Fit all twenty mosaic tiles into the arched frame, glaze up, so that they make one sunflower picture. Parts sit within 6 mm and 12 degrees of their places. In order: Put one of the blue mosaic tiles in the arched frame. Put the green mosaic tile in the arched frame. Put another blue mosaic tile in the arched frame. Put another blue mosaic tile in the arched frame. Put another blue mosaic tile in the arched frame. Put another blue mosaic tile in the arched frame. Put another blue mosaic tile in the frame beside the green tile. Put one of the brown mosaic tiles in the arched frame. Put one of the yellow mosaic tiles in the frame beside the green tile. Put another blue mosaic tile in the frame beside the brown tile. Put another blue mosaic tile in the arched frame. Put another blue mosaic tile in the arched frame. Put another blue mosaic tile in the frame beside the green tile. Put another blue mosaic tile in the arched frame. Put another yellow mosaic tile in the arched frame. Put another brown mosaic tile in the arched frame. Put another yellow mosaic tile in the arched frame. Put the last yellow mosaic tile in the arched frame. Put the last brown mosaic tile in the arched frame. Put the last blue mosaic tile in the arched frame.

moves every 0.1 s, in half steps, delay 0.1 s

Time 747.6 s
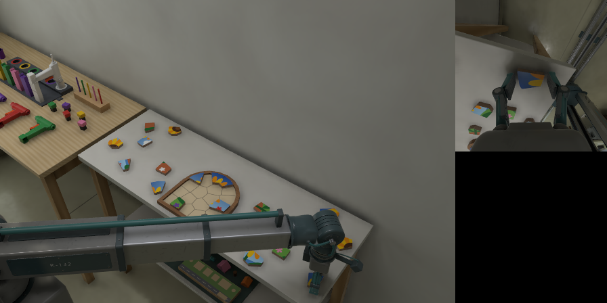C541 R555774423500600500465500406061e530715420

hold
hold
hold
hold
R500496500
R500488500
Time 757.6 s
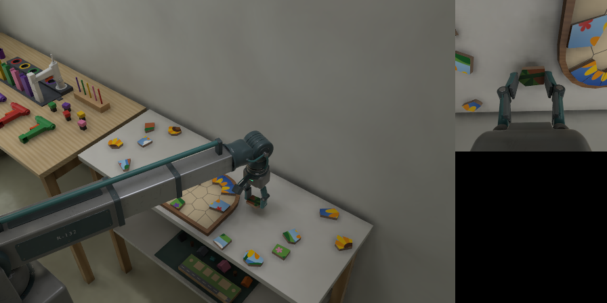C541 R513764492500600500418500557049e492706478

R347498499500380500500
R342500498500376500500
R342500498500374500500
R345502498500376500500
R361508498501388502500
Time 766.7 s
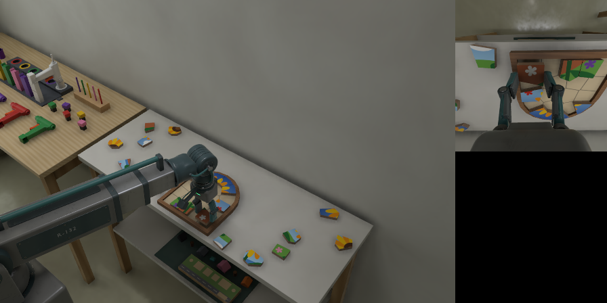C541 R475767479500600500420500561048e454708465

R500500500
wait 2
R500502500
R499504498499498498500
R499510498
R500514500
R500518500
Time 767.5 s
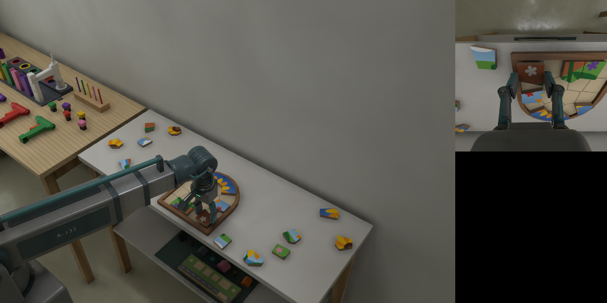C541 R475768479500600500420501560048e454709465

R500518500
R500514500
R500508500500500500510
R500502500500500500505
R500500500
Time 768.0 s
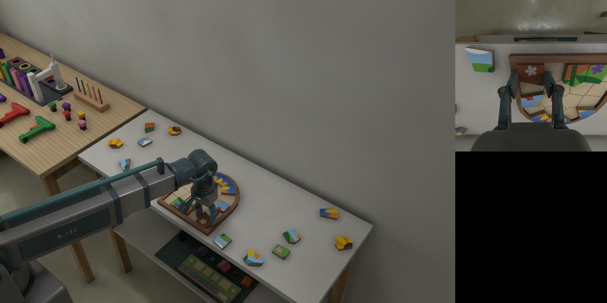C541 R475771479501600500420501560049e454712465

hold
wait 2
R500488500
R503478498
R515468493
R533468485501500502503
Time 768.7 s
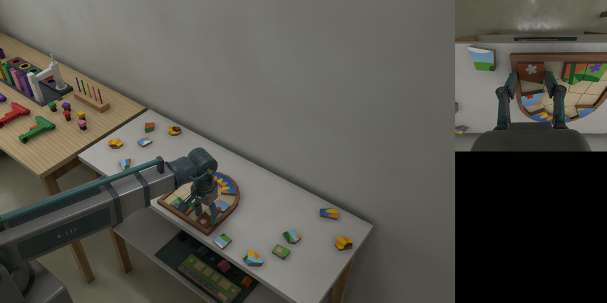C541 R475769479501600500420501560053e454711465

R559470474
R585474463501500502504
R612480449
R631488439
R643496435
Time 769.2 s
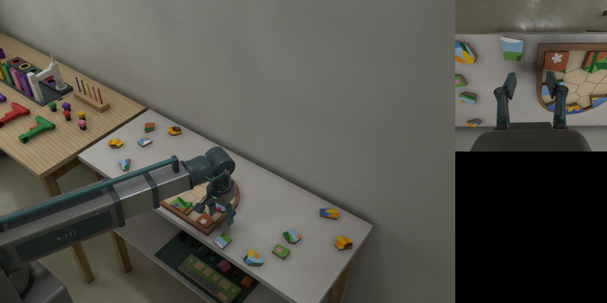C541 R490763472500600500420499560057e466706461

R648500431
R648502431
R646502432
R631508439499498498500
R612514449
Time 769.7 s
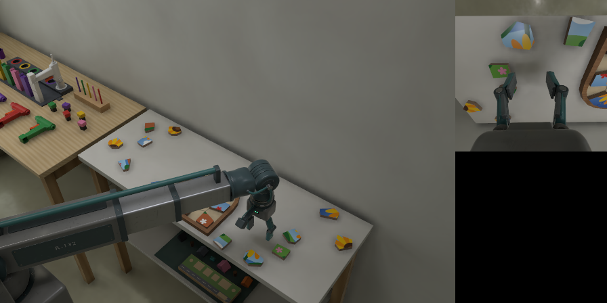C541 R519763458499600501420499560057e494705450

R580522463
R553524475
R528518488
hold
R503502498
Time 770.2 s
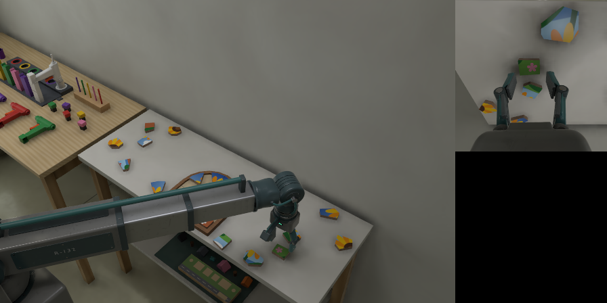C541 R533767451500600500419500559057e509709444

hold
hold
R500514500
R500528500
R500536500
R500534500
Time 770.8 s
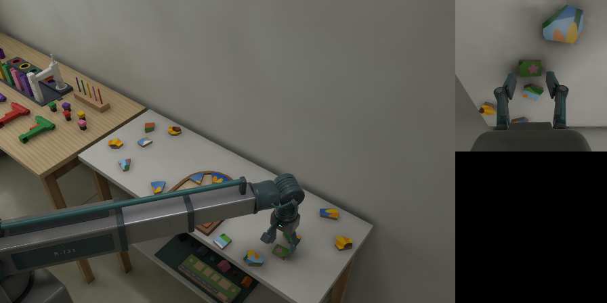C541 R533770451500600500419500559057e509710444

R500522500
hold
hold
R500502500500500500483
hold
hold
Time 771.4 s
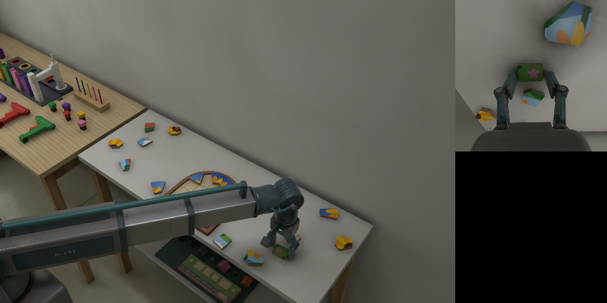C541 R533773451500600500419500559057e510714444

hold
hold
hold
R500498500
R500490500
R500480500
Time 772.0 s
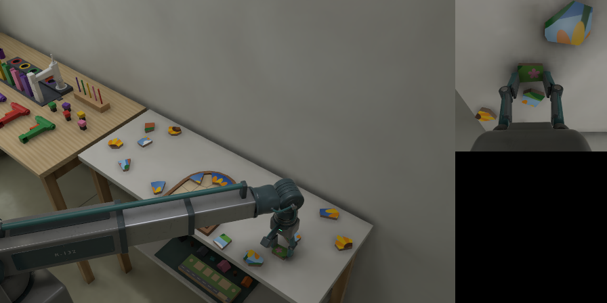C541 R533773451500600500419500559045e510714444

R500466500
R500458500
R500466500
hold
hold
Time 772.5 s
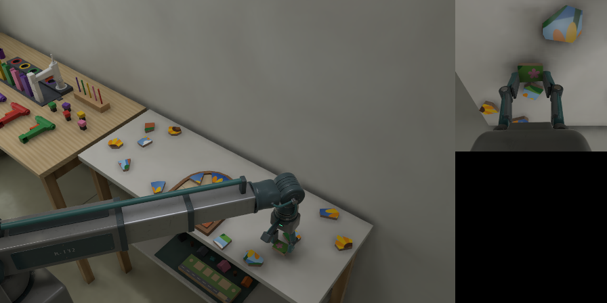C541 R533767451500600500419500559045e510709444

R500498500
hold
hold
R485494507500496500500
R468490517500488500500
R441484534500476500500
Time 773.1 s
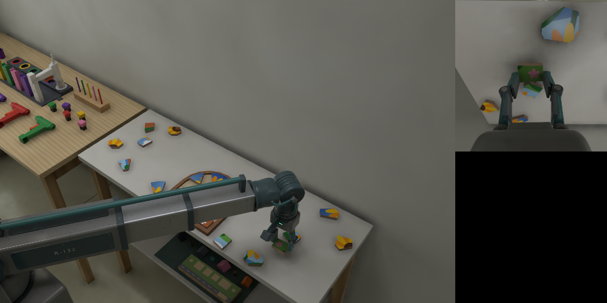C541 R532766452500600500419500558045e509708444

R416484546500466500500
R390486562500454500500
R372488571500442500500
R362492577500434500500
R357496580500430500500
